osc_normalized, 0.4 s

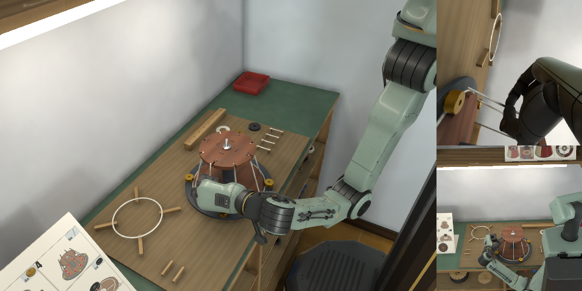R 488 317 104, 62 -69 -38, 77 61 16, 0, tips 22 46 128, 26 62 131, 8 54 76, -14 51 67. Base. Camera 105 840 779, 42 -65 -63, -86 -51 -5

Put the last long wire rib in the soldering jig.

[0.007, -0.060, 0.008, 0.022, -0.023, -0.013, 1.00, 0.000, 0.000, 0.000, 0.000, 0.000, 0.000, 0.000, 0.000, 0.000, 0.000, 0.000, 0.000, 0.000, 0.000, 0.000]
